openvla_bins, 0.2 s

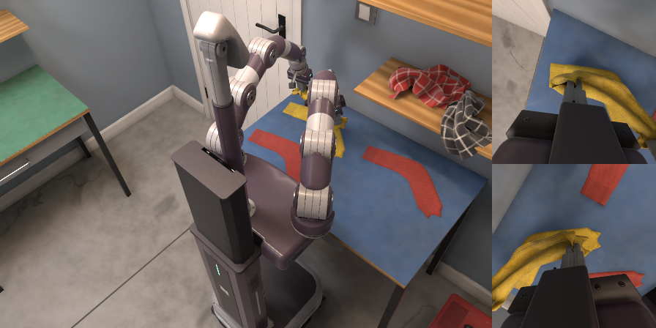R 366 -172 1643, 35 59 73, 11 75 -65, 2. L 246 -331 1792, 23 45 86, 83 38 -42, 2. Base. Camera 2066, -9 -64 -76

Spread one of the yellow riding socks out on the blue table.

129 128 130 128 128 128 0 130 129 130 128 128 128 0 128 128 128
